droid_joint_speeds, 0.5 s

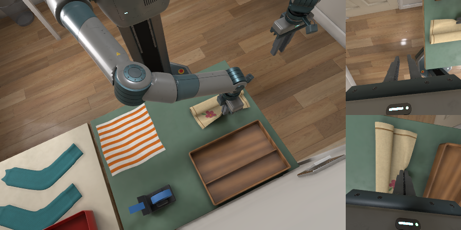R joints 85 -8 -112 75 -91 68 -5, 556 163 814, 1 0 -100, 100 0 1, 3. L joints 100 77 -108 122 -92 82 -135, 460 442 958, 0 0 -100, 0 -100 0, 26. Torso joints 739. Base. Camera 841 -117 1702, -39 6 -92, 41 91 -11

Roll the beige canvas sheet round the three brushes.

[0.08, 0.00, -0.03, 0.46, -0.09, -0.03, 0.46, 0.98, 0.00, 0.00, -0.01, 0.00, 0.00, -0.01, 0.00, 0.80, 0.002, 0.000, 0.000, 0.000]
